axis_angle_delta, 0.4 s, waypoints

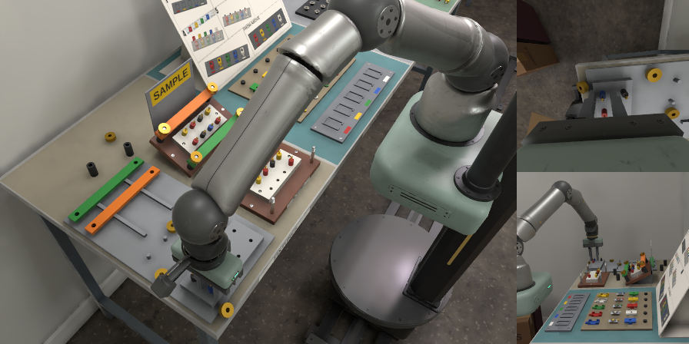R 260 604 40, 0 0 -100, 100 -1 0, 26. Base. Camera 18 841 755, 34 -54 -77, -84 -55 2

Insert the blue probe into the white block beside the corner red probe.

position: 0.0 0.0 0.0; rotation: -0.52 -0.52 -0.68 0.2; gripper: 0.7
base: 0.0 0.1 0.0
